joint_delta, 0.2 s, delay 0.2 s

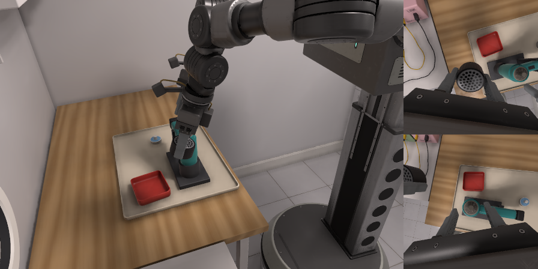R joints 110 5 -119 101 -50 -12 -22, 583 -4 1023, 42 20 -88, 44 -90 0, 60. L joints 106 20 -113 94 -64 -3 140, 621 152 1028, 31 -6 -95, -39 -92 -7, 57. Torso joints 787. Base. Camera 690 741 1443, -16 -82 -55, -97 23 -6

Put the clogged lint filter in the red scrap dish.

R487490496481511493481500 L496520496513514481474490 B500500500
